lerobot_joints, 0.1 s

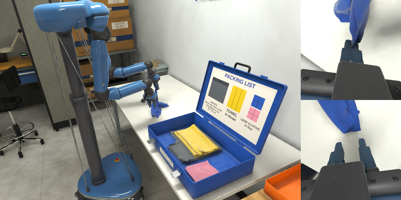R joints -7 -15 110 12 -80 -39, 391 -134 119, 22 23 -95, 71 -71 0, 32. L joints -19 8 94 -2 -86 -120, 522 74 162, 27 -5 -96, -62 75 -21, 2. Torso joints 836. Base. Camera -101 -1467 850, 30 85 -43, 93 -37 -7
{"right_j1.pos": -7.0, "right_j2.pos": -14.7, "right_j3.pos": 109.7, "right_j4.pos": 11.5, "right_j5.pos": -80.4, "right_j6.pos": -38.7, "right_grip.pos": 34, "left_j1.pos": -19.0, "left_j2.pos": 7.7, "left_j3.pos": 94.5, "left_j4.pos": -2.5, "left_j5.pos": -86.4, "left_j6.pos": -120.4, "left_grip.pos": 2, "t1.pos": 836.4, "forward.pos": 0.0, "left.pos": 0.0, "turn_left.pos": 0.0}

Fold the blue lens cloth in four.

{"right_j1.pos": -3.7, "right_j2.pos": -16.4, "right_j3.pos": 110.0, "right_j4.pos": 14.8, "right_j5.pos": -77.6, "right_j6.pos": -42.6, "right_grip.pos": 34, "left_j1.pos": -20.1, "left_j2.pos": 5.9, "left_j3.pos": 101.0, "left_j4.pos": -3.1, "left_j5.pos": -88.7, "left_j6.pos": -119.5, "left_grip.pos": 4, "t1.pos": 836.4, "forward.pos": 0.0, "left.pos": -0.2, "turn_left.pos": 0.0}
